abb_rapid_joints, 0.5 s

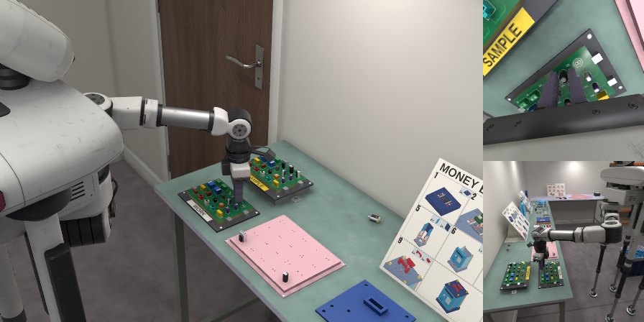R joints -60 97 99 99 85 81 -4, 750 98 36, 0 0 -100, -57 -82 0, 17. Torso joints 600. Base. Camera -142 -839 953, 59 61 -53, 72 -69 1
MoveAbsJ [-59.8,96.5,98.7,99.4,84.9,80.5,-4.1], vmax, fine, tool0;
g_MoveTo 16.7;
Set_torso [599.9];
Set_base [0.0,0.0,0.0];

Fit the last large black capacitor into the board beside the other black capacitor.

MoveAbsJ [-59.5,98.3,96.8,102.0,82.8,81.7,-8.3], vmax, fine, tool0;
g_MoveTo 22.7;
Set_base [-0.1,-0.1,0.0];
